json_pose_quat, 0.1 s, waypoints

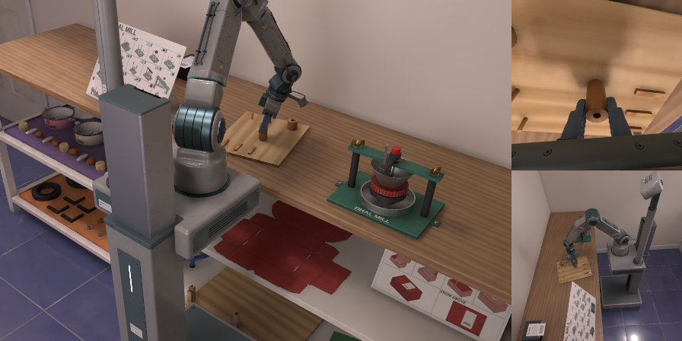R 484 95 58, -14 27 -95, -89 -45 0, 26. Base. Camera -876 -844 929, 69 49 -53, 60 -80 4
{"arm": {"position": [0.484, 0.095, 0.058], "rotation": [0.080, -0.841, 0.518, 0.133], "gripper": 0.026}, "base": [0.000, 0.000, 0.000]}

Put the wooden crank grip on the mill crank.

{"arm": {"position": [0.483, 0.088, 0.073], "rotation": [0.080, -0.840, 0.520, 0.133], "gripper": 0.016}, "base": [0.000, 0.000, -0.001]}
